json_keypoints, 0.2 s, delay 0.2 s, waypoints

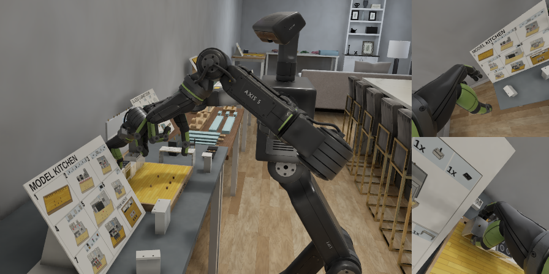R 602 97 84, 1 0 -100, 100 -1 1, 45, tips 15 16 124, 24 75 125, 6 75 125, -10 42 56, -22 42 51. L 301 499 317, -1 0 -100, -98 -17 1, 73, tips 15 -3 125, 24 -91 126, 7 -91 125, -10 -40 66, -21 -39 60. Base. Camera 90 1333 598, 13 -95 -28, -99 -15 4
{"right": {"points": [601.4, 96.2, 204.5, 569.9, 97.1, 84.3, 634.4, 96.6, 84.7], "thumb": [15.1, 15.9, 124.2], "index": [23.5, 75.5, 125.1], "middle": [6.1, 75.4, 125.1], "ring": [-9.9, 42.5, 55.8], "little": [-21.9, 42.0, 51.0]}, "left": {"points": [301.4, 498.8, 436.8, 254.6, 491.0, 317.1, 346.5, 507.2, 316.5], "thumb": [15.1, -2.7, 124.6], "index": [23.8, -91.2, 125.7], "middle": [6.7, -90.8, 125.4], "ring": [-10.1, -40.0, 66.0], "little": [-21.5, -38.8, 59.5]}, "base": [0.0, 0.0, 0.000]}

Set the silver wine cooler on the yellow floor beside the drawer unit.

{"right": {"points": [597.7, 91.3, 199.1, 573.5, 92.0, 79.0, 623.3, 91.6, 79.3], "thumb": [16.7, 37.8, 120.0], "index": [22.5, 64.3, 123.2], "middle": [5.5, 64.3, 122.2], "ring": [-10.1, 42.7, 55.7], "little": [-21.5, 42.0, 50.9]}, "left": {"points": [300.9, 498.7, 436.7, 254.6, 491.3, 316.7, 347.1, 506.8, 316.8], "thumb": [15.0, -2.8, 124.6], "index": [23.8, -91.0, 125.7], "middle": [5.9, -91.5, 125.4], "ring": [-10.1, -39.9, 66.0], "little": [-21.3, -38.8, 59.6]}, "base": [0.4, 0.1, 0.000]}
